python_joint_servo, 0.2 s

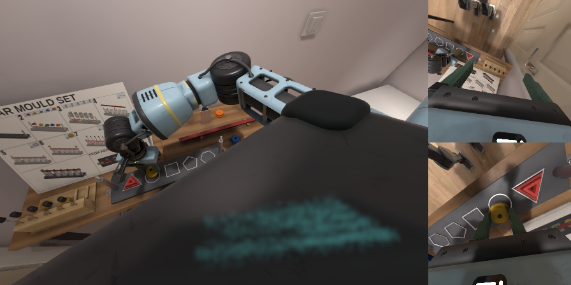R joints 100 9 -104 90 -95 75 -64, 430 17 53, 0 0 -100, 55 84 0, 38. L joints 11 127 41 114 -42 100 -136, 297 314 458, 0 0 -100, 0 100 0, 110. Torso joints 485. Base. Head -36 55. Camera 114 -42 547, 47 -33 -82, -58 -81 0
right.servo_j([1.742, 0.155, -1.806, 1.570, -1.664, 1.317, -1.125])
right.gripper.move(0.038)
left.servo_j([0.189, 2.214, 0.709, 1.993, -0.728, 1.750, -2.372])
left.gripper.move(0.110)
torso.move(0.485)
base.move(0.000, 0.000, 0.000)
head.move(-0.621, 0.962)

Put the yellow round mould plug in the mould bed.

right.servo_j([1.729, 0.136, -1.816, 1.567, -1.676, 1.307, -1.167])
right.gripper.move(0.028)
left.servo_j([0.188, 2.215, 0.709, 1.993, -0.728, 1.750, -2.372])
head.move(-0.619, 0.962)
